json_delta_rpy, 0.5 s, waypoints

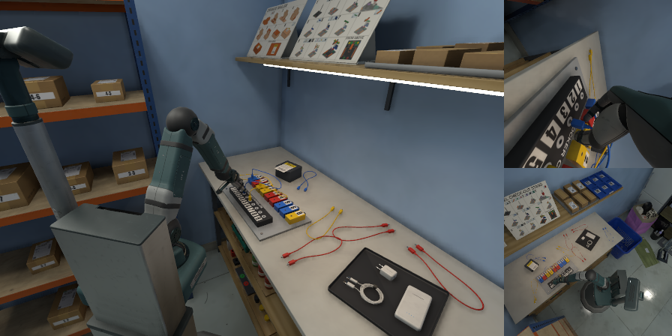R 610 -92 75, 33 -52 -79, 85 52 1, 11, tips 15 28 125, 15 65 125, 6 43 74. Base. Camera -438 -438 742, 86 25 -45, 26 -96 -3

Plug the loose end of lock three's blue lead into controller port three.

{"arm": {"position": {"x": 1.7, "y": -1.9, "z": -3.6}, "rotation": {"roll": -3.4, "pitch": -1.8, "yaw": 2.5}, "thumb": {"thumb_x": 0.0, "thumb_y": 0.6, "thumb_z": 0.1}, "index": {"index_x": -0.1, "index_y": 0.1, "index_z": 0.0}, "middle": {"middle_x": -0.1, "middle_y": 0.0, "middle_z": -0.5}}}
